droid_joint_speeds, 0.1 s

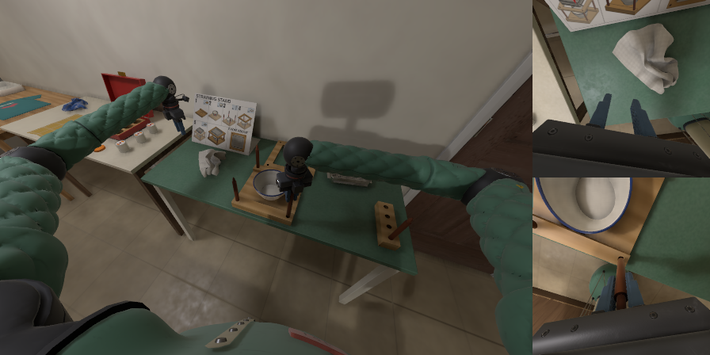R joints 72 34 -83 126 76 -96 67, 561 -16 161, 0 0 -100, 39 -92 0, 17. L joints 69 56 -62 77 76 -97 -19, 880 566 202, 0 0 -100, -58 -81 0, 35. Torso joints 681. Base. Camera 145 16 682, 69 10 -71, 15 -99 0

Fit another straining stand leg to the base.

[-0.04, 0.01, -0.03, 0.00, -0.06, 0.03, -0.01, 1.00, 0.00, 0.00, 0.00, 0.00, 0.00, 0.00, 0.00, 0.68, -0.001, 0.000, 0.000, 0.00]
